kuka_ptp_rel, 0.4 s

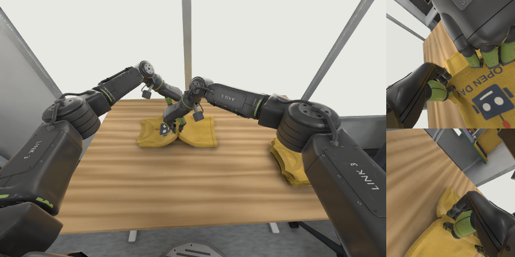R joints 89 -1 -95 56 -63 56 125, 520 146 90, 11 1 -99, -20 98 -1, 4, tips 14 29 124, 21 47 125, 3 48 126, -13 48 122, -28 49 109. L joints 84 26 -81 44 112 -68 -71, 653 175 91, 13 3 -99, -19 98 0, 1, tips 17 -50 122, 21 -69 124, 3 -62 126, -13 -61 122, -28 -64 109. Torso joints 342. Base. Head 8 45. Camera 105 13 533, 70 10 -71, 14 -99 0

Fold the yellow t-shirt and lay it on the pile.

R: PTP_REL {A1 0.12, A2 0.01, A3 0.05, A4 -0.01, A5 0.06, A6 0.10, A7 0.03}
R: GRIP(0.0)
L: PTP_REL {A1 0.11, A2 0.14, A3 0.02, A4 0.25, A5 -0.04, A6 -0.08, A7 0.18}
L: GRIP(0.0)
